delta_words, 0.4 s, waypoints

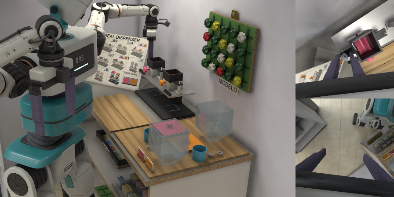R -244 527 1037, 0 100 0, 43 0 90, 128. L 29 710 2148, -1 100 0, 0 0 -100, 32. Base. Camera 908, 1 40 92, 100 -2 0

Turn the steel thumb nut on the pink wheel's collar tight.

R right 0 L left 1 cw 6 close 32
